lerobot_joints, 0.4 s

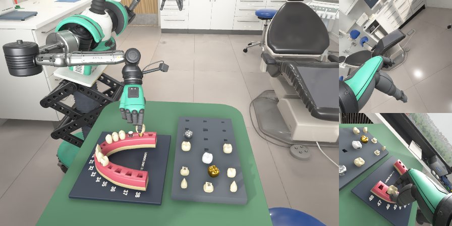R joints 80 106 -63 123 60 -93 98, 408 -532 94, -1 0 -100, 19 -98 0, 12, tips 15 28 124, 15 64 126, 6 45 62, -10 42 56, -22 41 51. L joints 8 75 59 118 87 -105 16, 408 435 279, 0 0 -100, -100 0 0, 96, tips 15 12 123, 21 -106 124, 4 -106 125, -13 -107 122, -28 -104 102. Torso joints 115. Base. Camera 584 -1186 584, -10 83 -55, 99 11 -1
{"right_j1.pos": 80.4, "right_j2.pos": 105.6, "right_j3.pos": -62.8, "right_j4.pos": 122.9, "right_j5.pos": 59.8, "right_j6.pos": -92.6, "right_j7.pos": 98.2, "right_grip.pos": 12, "right_thumb_x.pos": 14.6, "right_thumb_y.pos": 27.6, "right_thumb_z.pos": 124.4, "right_index_x.pos": 15.0, "right_index_y.pos": 64.2, "right_index_z.pos": 125.8, "right_middle_x.pos": 6.4, "right_middle_y.pos": 44.9, "right_middle_z.pos": 62.2, "right_ring_x.pos": -10.4, "right_ring_y.pos": 42.0, "right_ring_z.pos": 56.2, "right_little_x.pos": -21.9, "right_little_y.pos": 41.4, "right_little_z.pos": 51.1, "left_j1.pos": 8.3, "left_j2.pos": 75.4, "left_j3.pos": 59.5, "left_j4.pos": 118.4, "left_j5.pos": 86.7, "left_j6.pos": -105.0, "left_j7.pos": 16.3, "left_grip.pos": 100, "left_thumb_x.pos": 15.0, "left_thumb_y.pos": 12.0, "left_thumb_z.pos": 123.1, "left_index_x.pos": 21.1, "left_index_y.pos": -105.7, "left_index_z.pos": 124.2, "left_middle_x.pos": 4.0, "left_middle_y.pos": -106.2, "left_middle_z.pos": 125.3, "left_ring_x.pos": -12.5, "left_ring_y.pos": -106.9, "left_ring_z.pos": 121.5, "left_little_x.pos": -28.1, "left_little_y.pos": -104.4, "left_little_z.pos": 102.2, "t1.pos": 114.7, "forward.pos": 0.0, "left.pos": 0.0, "turn_left.pos": 0.0}

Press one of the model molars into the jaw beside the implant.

{"right_j1.pos": 78.8, "right_j2.pos": 105.7, "right_j3.pos": -64.9, "right_j4.pos": 123.1, "right_j5.pos": 58.2, "right_j6.pos": -89.9, "right_j7.pos": 100.2, "right_grip.pos": 0, "right_thumb_x.pos": 16.2, "right_thumb_y.pos": 46.4, "right_thumb_z.pos": 119.1, "right_index_x.pos": 18.1, "right_index_y.pos": 45.4, "right_index_z.pos": 119.8, "right_middle_x.pos": 6.3, "right_middle_y.pos": 44.9, "right_middle_z.pos": 62.1, "right_ring_x.pos": -10.6, "right_ring_y.pos": 42.2, "right_ring_z.pos": 56.0, "right_little_x.pos": -21.2, "right_little_y.pos": 41.0, "right_little_z.pos": 51.3, "left_j1.pos": 8.3, "left_j2.pos": 75.4, "left_j3.pos": 59.5, "left_j4.pos": 118.4, "left_j5.pos": 86.7, "left_j6.pos": -105.0, "left_j7.pos": 16.3, "left_grip.pos": 100, "left_thumb_x.pos": 15.0, "left_thumb_y.pos": 12.0, "left_thumb_z.pos": 123.1, "left_index_x.pos": 21.1, "left_index_y.pos": -105.7, "left_index_z.pos": 124.2, "left_middle_x.pos": 4.0, "left_middle_y.pos": -106.2, "left_middle_z.pos": 125.3, "left_ring_x.pos": -12.5, "left_ring_y.pos": -106.9, "left_ring_z.pos": 121.5, "left_little_x.pos": -28.1, "left_little_y.pos": -104.4, "left_little_z.pos": 102.2, "t1.pos": 114.7, "forward.pos": 0.0, "left.pos": 0.0, "turn_left.pos": 0.0}
